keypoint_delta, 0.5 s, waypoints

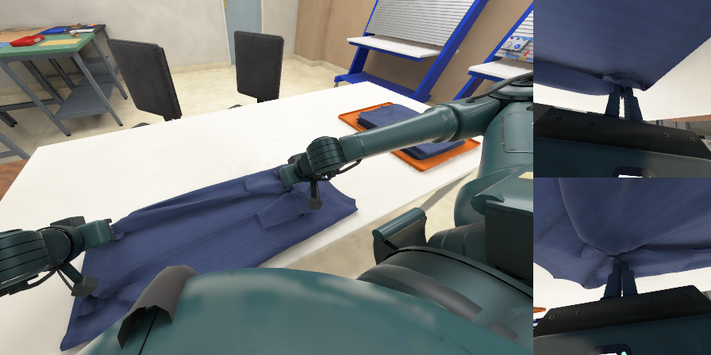R 66 398 366, -23 85 47, -91 0 -42, 4. L -392 402 199, -28 78 56, -90 -1 -43, 9. Base. Camera 431, 0 72 69, 100 0 0

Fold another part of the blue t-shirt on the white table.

R514502504532500515468500485 L487501493474502485530502511 B500500500
